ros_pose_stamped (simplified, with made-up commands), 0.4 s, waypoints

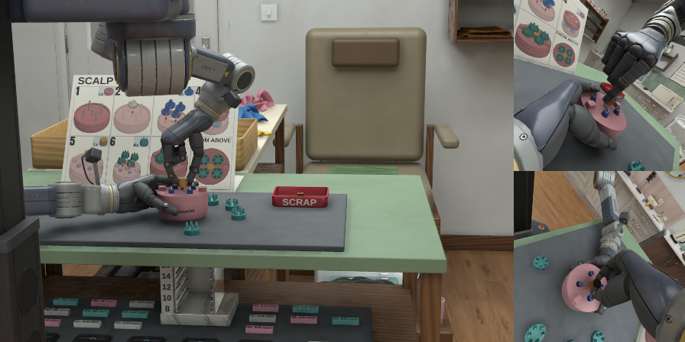R 539 -152 99, 1 2 -100, -39 92 1, 7, tips 15 32 124, 15 62 125, 7 45 62, -10 42 56, -22 42 51. L 536 -153 53, -11 -96 -25, -97 16 -20, 96, tips 15 10 123, 23 -106 124, 4 -102 126, -12 -100 122, -28 -97 106. Base. Camera -1136 -505 485, 97 12 -22, 12 -99 -1
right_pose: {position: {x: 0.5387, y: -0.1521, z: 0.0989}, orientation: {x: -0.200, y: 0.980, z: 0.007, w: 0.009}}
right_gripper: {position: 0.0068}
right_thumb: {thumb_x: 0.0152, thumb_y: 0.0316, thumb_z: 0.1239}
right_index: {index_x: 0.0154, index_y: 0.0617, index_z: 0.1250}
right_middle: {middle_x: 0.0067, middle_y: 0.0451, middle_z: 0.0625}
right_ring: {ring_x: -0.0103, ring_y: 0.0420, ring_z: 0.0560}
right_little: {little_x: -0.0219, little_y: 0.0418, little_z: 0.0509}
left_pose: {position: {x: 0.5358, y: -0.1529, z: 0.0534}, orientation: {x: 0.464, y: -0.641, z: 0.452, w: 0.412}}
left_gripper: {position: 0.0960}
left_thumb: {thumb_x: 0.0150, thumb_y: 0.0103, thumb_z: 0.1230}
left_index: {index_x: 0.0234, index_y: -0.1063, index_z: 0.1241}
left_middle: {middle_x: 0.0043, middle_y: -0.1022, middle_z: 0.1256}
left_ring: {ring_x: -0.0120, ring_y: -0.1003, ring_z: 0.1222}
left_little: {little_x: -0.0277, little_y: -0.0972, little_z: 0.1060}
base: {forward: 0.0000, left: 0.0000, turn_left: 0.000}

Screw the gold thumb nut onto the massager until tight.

right_pose: {position: {x: 0.5386, y: -0.1521, z: 0.0918}, orientation: {x: -0.193, y: 0.981, z: 0.007, w: 0.008}}
right_gripper: {position: 0.0000}
right_thumb: {thumb_x: 0.0159, thumb_y: 0.0444, thumb_z: 0.1203}
right_index: {index_x: 0.0172, index_y: 0.0498, index_z: 0.1210}
right_middle: {middle_x: 0.0067, middle_y: 0.0452, middle_z: 0.0625}
right_ring: {ring_x: -0.0105, ring_y: 0.0422, ring_z: 0.0558}
right_little: {little_x: -0.0215, little_y: 0.0419, little_z: 0.0508}
left_pose: {position: {x: 0.5347, y: -0.1543, z: 0.0488}, orientation: {x: 0.467, y: -0.640, z: 0.445, w: 0.417}}
left_gripper: {position: 0.0843}
left_thumb: {thumb_x: 0.0129, thumb_y: -0.0020, thumb_z: 0.1250}
left_index: {index_x: 0.0169, index_y: -0.0962, index_z: 0.1271}
left_middle: {middle_x: 0.0043, middle_y: -0.0907, middle_z: 0.1255}
left_ring: {ring_x: -0.0102, ring_y: -0.0956, ring_z: 0.1226}
left_little: {little_x: -0.0281, little_y: -0.0985, little_z: 0.1049}
